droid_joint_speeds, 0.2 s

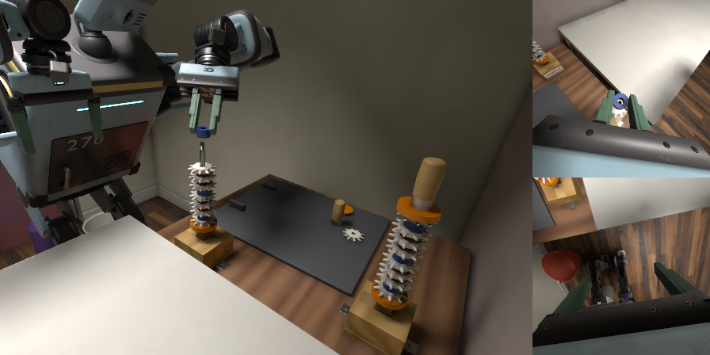R joints 147 45 -74 138 -54 98 -82, 291 -164 1007, 0 0 -100, 0 -100 0, 110. L joints 150 30 -94 108 -85 50 28, 524 -27 1056, 39 -59 -70, -83 -55 0, 25. Torso joints 313. Base. Camera 903 -399 1208, -48 76 -43, 83 56 7

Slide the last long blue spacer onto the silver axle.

[0.00, 0.00, 0.00, 0.00, 0.00, 0.00, 0.00, 0.00, -0.02, 0.00, -0.01, 0.02, -0.04, -0.02, 0.03, 1.00, 0.000, 0.000, 0.000, 0.00]
